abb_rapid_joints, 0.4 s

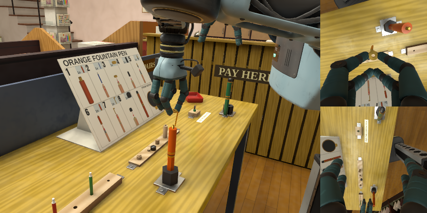R joints 45 109 -8 142 -51 101 62, 250 -299 330, 0 0 -100, -97 26 0, 112, tips 19 -66 131, 19 66 131, -19 66 131, -19 -66 131. L joints 102 21 -101 110 -82 80 145, 382 9 173, 1 -1 -100, 53 85 0, 13, tips 18 14 131, 19 -16 132, -19 -6 130, -19 6 130. Torso joints 784. Base. Camera 305 626 397, 15 -93 -34, -98 -17 4
T_ROB_R: MoveAbsJ [45.1,109.0,-7.8,141.5,-50.7,101.5,61.6], vmax, fine, tool0;
T_ROB_R: g_MoveTo 111.7;
T_ROB_R: Set_thumb [18.6,-65.9,131.1];
T_ROB_R: Set_index [18.6,65.7,131.2];
T_ROB_R: Set_middle [-18.6,65.7,131.2];
T_ROB_R: Set_ring [-18.6,-65.7,131.2];
T_ROB_L: MoveAbsJ [102.0,21.5,-101.0,109.9,-82.4,79.6,144.6], vmax, fine, tool0;
T_ROB_L: g_MoveTo 13.2;
T_ROB_L: Set_thumb [18.4,13.8,131.0];
T_ROB_L: Set_index [18.6,-15.6,131.5];
T_ROB_L: Set_middle [-18.6,-6.0,130.2];
T_ROB_L: Set_ring [-18.6,6.2,130.0];
Set_torso [783.7];
Set_base [0.0,0.0,0.0];

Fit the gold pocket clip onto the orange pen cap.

T_ROB_R: MoveAbsJ [45.1,109.0,-8.0,141.4,-50.9,101.5,61.5], vmax, fine, tool0;
T_ROB_R: Set_thumb [18.6,-65.8,131.2];
T_ROB_L: MoveAbsJ [103.6,37.8,-102.6,123.3,-83.3,80.9,142.2], vmax, fine, tool0;
T_ROB_L: g_MoveTo 0.0;
T_ROB_L: Set_thumb [18.4,8.2,129.1];
T_ROB_L: Set_index [18.6,-6.6,128.0];
T_ROB_L: Set_middle [-18.6,-0.7,127.9];
T_ROB_L: Set_ring [-18.6,0.2,127.2];
Set_base [-0.1,0.1,0.0];
